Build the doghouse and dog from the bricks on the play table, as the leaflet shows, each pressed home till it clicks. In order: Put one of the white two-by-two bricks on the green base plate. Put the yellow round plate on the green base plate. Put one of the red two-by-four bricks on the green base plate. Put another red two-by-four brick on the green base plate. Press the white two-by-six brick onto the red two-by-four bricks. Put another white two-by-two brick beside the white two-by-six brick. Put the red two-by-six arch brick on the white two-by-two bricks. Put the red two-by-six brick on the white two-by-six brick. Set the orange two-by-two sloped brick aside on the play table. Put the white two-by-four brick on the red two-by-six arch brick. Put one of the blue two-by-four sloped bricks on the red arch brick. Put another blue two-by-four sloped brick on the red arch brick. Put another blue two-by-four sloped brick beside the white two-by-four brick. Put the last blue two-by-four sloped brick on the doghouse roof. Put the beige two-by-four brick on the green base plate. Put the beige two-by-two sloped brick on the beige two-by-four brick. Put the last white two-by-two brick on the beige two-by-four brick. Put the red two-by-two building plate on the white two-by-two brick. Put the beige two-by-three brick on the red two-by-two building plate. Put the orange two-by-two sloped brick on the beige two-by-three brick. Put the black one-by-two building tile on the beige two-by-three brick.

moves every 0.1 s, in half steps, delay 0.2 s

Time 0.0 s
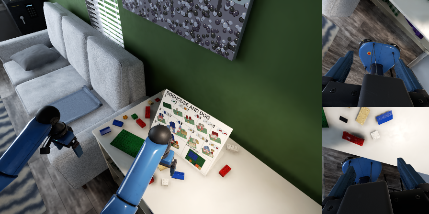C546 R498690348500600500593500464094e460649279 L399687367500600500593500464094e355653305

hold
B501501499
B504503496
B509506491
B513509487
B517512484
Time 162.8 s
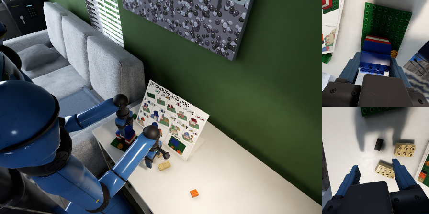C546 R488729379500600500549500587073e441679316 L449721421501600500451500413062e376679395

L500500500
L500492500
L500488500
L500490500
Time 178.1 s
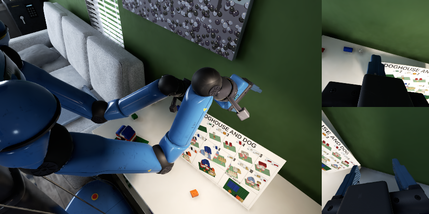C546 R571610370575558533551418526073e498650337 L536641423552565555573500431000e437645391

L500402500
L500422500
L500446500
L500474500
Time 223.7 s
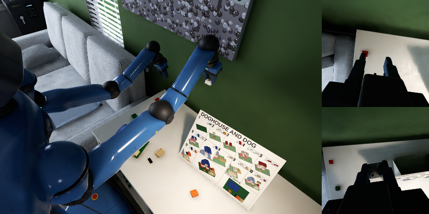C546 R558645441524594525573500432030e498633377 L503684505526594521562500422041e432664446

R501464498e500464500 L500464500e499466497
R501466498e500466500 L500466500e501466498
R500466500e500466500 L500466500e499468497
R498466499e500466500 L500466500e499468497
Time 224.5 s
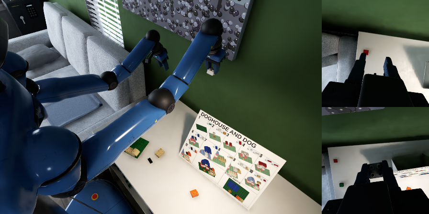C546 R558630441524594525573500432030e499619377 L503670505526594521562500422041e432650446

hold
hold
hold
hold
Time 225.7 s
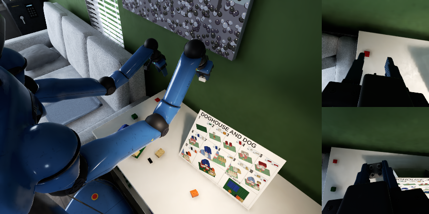C546 R544641436534581547587492451030e491657371 L500688506528593523563501422047e427661444

R414570469501460482500 L482602508503500495500
R412572468497460485500 L483602506505500496500
R410574467496460486500 L484600507504500498500
R410574467495460488500 L484592507502500497500
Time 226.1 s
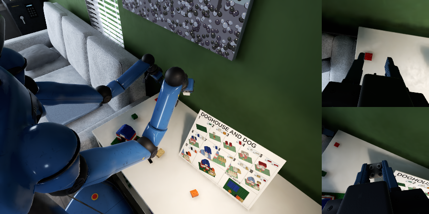C546 R522659428528575559596478483030e480679361 L496714508531592526563501422047e420672440

R411572466494460490500 L487578506502500497500
R410572465493460492500 L488564505
R409574466492458491500 L494546503502498497500
R409576466490458494500 L496528500
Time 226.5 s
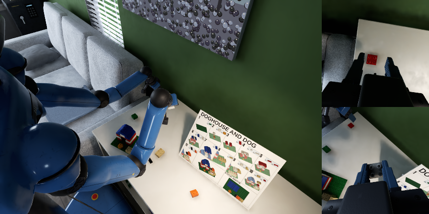C546 R503675421516576563595470513030e467694349 L493731510532591527563500423047e416677439

R408574464490456497500 L498512499
R408574464491456500500
R409574462490456501500 L500498500
R409574462488454505500
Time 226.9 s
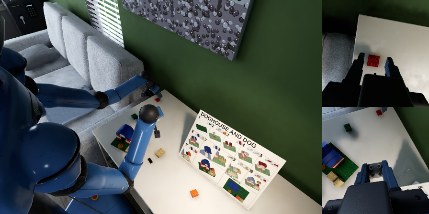C546 R485690414500580560586469541030e455703336 L493733510533590527564500423047e416678439

R409574462489454507500
R414578465493456508500
R422584467497460505500
R437592473497468505500
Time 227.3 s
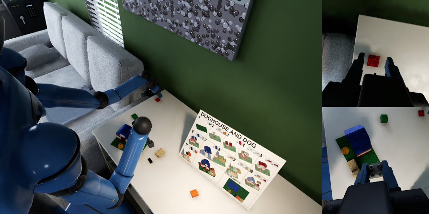C546 R465707406477583551567476570030e445707323 L493733510533590527564500423047e416678439

R455596479496476507500
R472584484484482512500
R486564488468484519500
R495536493469488517500
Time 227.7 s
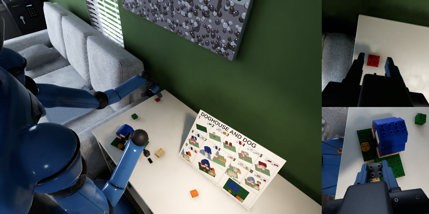C546 R454727401463584540553484583030e439709314 L493733510533590527564500423047e416678439

R499512497
R499500497496500502500
R499498497
hold
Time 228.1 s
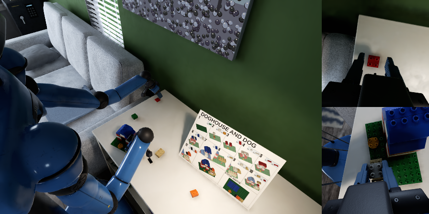C546 R453732400454585526549500587030e442708320 L493733510533590527564500423047e416678439

hold
hold
R501502503
hold
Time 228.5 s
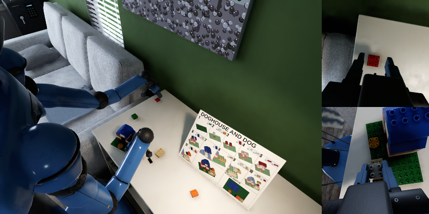C546 R453732400454585526549501587030e442708320 L493733510533590527564500423047e416678439

hold
L500502500
R503502499 L500520500
R506504497 L499538502499502502500
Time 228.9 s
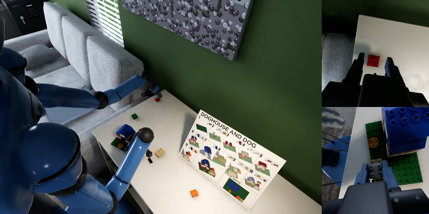C546 R453732400454585526549501587030e442708320 L493733510533590527564500423047e416678439

R506502497 L499540502
R505502499 L500532500
R502504501 L500518500
R500506500 L500506500502500501460
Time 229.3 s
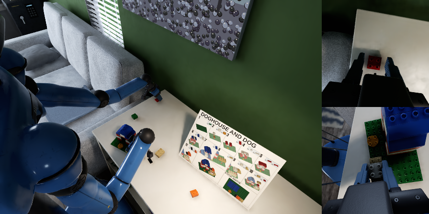C546 R455733400454585526549501587030e442708320 L493742510533591526563500422047e417676440

R498508499 L500502500500500500460
R498510499 L500500500500500500460
R499510497 L500500500500500500460
R499512497498500499500
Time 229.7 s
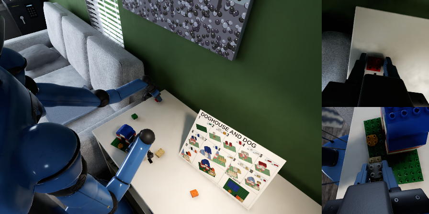C546 R455734400454585526549500587030e442708319 L493743510532591527563500422031e417675440

hold
hold
hold
hold
hold
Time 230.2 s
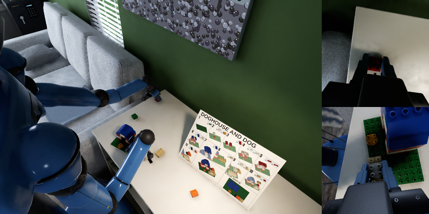C546 R455735400454585526549500587030e442708319 L493743510532591527563500422031e417675440

R498504499
R498502499498500499511
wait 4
R500498500
R502494501
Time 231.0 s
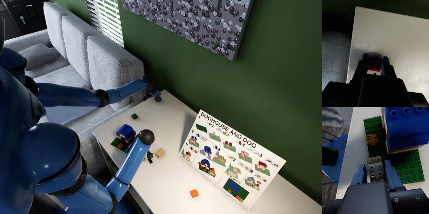C546 R455735400454585526549500587041e442708319 L493743510532591527563500422031e417675440

R502474501503502499500
R509454500505510496500
R534456497496534491500
R557468493486558488500
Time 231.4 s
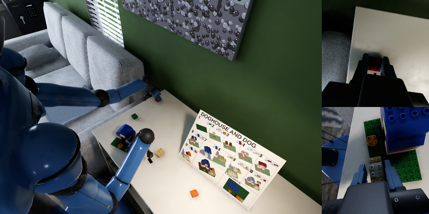C546 R456730400457585529552498585041e442708319 L493743510532591527563500422031e417675440

R568480490483570490500
R571488488481574494500
R571494488481574496500
R571496488484574496500
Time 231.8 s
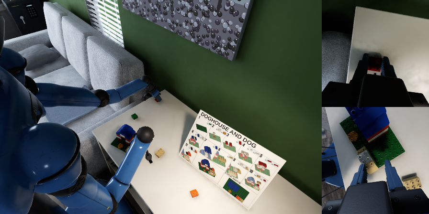C546 R472724397482592533590502543041e443708319 L493743510532591527563500422031e417675440

R570498487486576497500
R568498486487576499500
R567500488492574498500
R564504488499570495500
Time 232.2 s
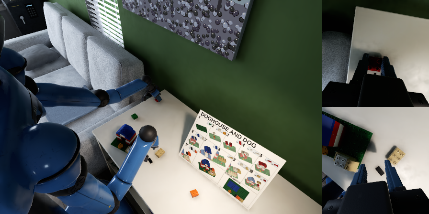C546 R487724394501596528599503486041e445708321 L493743510532591527563500422031e417675440

R554508490503560495500
R544510491506548494500
R534518492506536494500
R524524495505526496500
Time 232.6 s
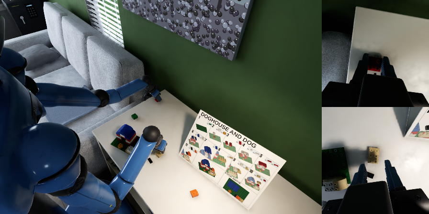C546 R499726392517595527584500446041e445708321 L493743510532591527563500422031e417675440

R513516498502514497500
hold
hold
R499500502500500500500
